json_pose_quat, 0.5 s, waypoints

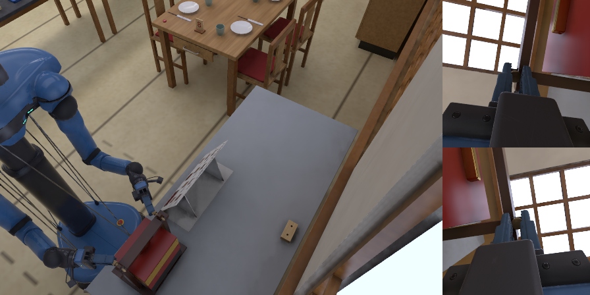R 576 -116 301, 87 50 0, 0 0 100, 16. L 572 121 301, 86 -51 0, 0 0 -100, 16. Base. Camera 1114 -180 1531, -31 48 -82, 84 54 0
{"right": {"position": [0.576, -0.116, 0.301], "rotation": [0.355, 0.353, 0.612, 0.612], "gripper": 0.016}, "left": {"position": [0.572, 0.121, 0.301], "rotation": [0.352, -0.350, 0.613, -0.614], "gripper": 0.016}, "base": [0.000, 0.000, 0.000]}

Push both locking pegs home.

{"right": {"rotation": [0.355, 0.354, 0.613, 0.611], "gripper": 0.000}, "left": {"position": [0.574, 0.121, 0.301], "gripper": 0.000}}
